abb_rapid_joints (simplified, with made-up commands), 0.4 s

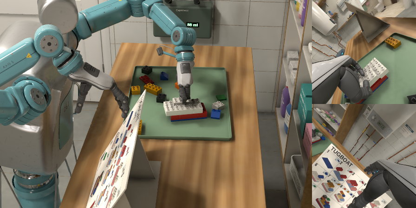R joints 52 124 5 114 123 -81 22, 370 -392 320, 0 0 -100, 100 0 0, 96, tips 15 -12 123, 21 106 124, 4 106 125. L joints 122 36 -110 94 124 -47 -34, 553 80 57, 0 -1 -100, -20 98 -1, 8, tips 18 -31 107, 18 -62 108, 7 -44 66. Torso joints 171. Base. Camera 619 -1457 1036, -9 84 -54, 100 10 -1
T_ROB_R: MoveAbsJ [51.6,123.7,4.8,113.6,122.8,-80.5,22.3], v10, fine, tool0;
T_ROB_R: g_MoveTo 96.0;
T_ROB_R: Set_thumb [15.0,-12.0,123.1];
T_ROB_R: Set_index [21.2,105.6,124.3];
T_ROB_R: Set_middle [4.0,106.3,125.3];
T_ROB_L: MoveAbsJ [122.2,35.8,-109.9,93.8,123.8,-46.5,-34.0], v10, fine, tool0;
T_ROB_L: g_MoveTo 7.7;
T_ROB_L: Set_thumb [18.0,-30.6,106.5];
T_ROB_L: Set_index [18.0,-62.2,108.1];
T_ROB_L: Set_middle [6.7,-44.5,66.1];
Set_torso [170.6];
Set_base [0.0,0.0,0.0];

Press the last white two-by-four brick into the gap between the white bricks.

T_ROB_R: MoveAbsJ [51.6,123.8,4.9,113.5,122.9,-80.6,22.3], v10, fine, tool0;
T_ROB_L: MoveAbsJ [122.8,35.3,-112.0,94.2,124.3,-44.6,-34.5], v30, fine, tool0;
T_ROB_L: g_MoveTo 0.0;
T_ROB_L: Set_thumb [17.8,-33.1,104.7];
T_ROB_L: Set_index [18.8,-57.6,106.0];
T_ROB_L: Set_middle [6.7,-44.5,66.2];
Set_base [0.0,0.2,0.0];
